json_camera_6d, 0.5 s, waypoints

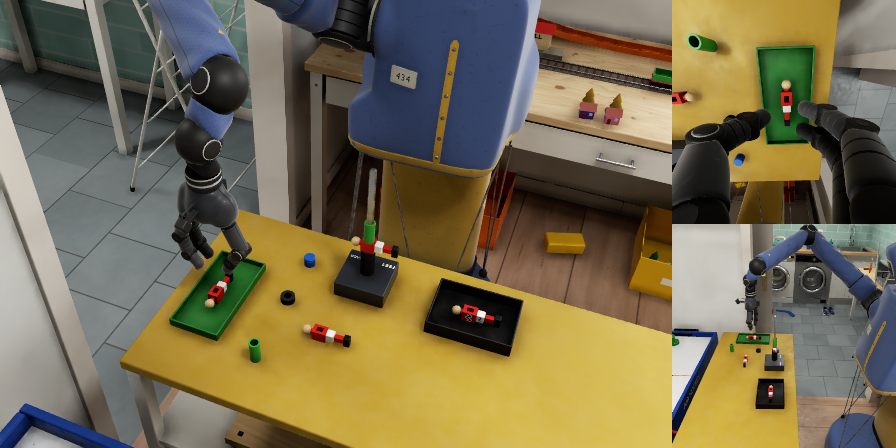R -220 64 1322, -1 74 67, -89 -32 34, 33, tips 0 -29 176, 15 27 178, -15 27 178. Camera 1042, 2 -74 -67
{"arm": {"position": [-0.220, 0.064, 1.322], "rotation": [-0.464, 0.587, -0.663, -0.886, -0.319, 0.337], "gripper": 0.033, "thumb": [0.000, -0.029, 0.176], "index": [0.015, 0.027, 0.178], "middle": [-0.015, 0.027, 0.178]}}

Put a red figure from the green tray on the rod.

{"arm": {"position": [-0.231, 0.081, 1.338], "rotation": [-0.440, 0.595, -0.673, -0.898, -0.310, 0.313], "gripper": 0.033, "thumb": [0.000, -0.029, 0.176], "index": [0.015, 0.026, 0.178], "middle": [-0.015, 0.027, 0.178]}}
